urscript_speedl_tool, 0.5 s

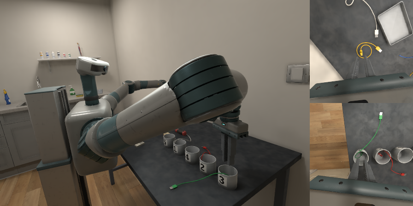R 256 381 558, 0 100 -1, -31 1 95, 17. L 57 434 1537, 0 100 0, -99 0 -11, 20. Base. Camera 488, -2 23 97, 100 8 0

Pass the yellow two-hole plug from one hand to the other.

speedl(in_tool([0.000, 0.000, 0.000, 0.00, 0.00, 0.00]), a=5) # right
rq_move(222) # right
speedl(in_tool([0.000, 0.001, 0.065, -0.01, -0.01, 0.07]), a=5) # left
rq_move(216) # left
set_base([0.000, 0.000, 0.000])
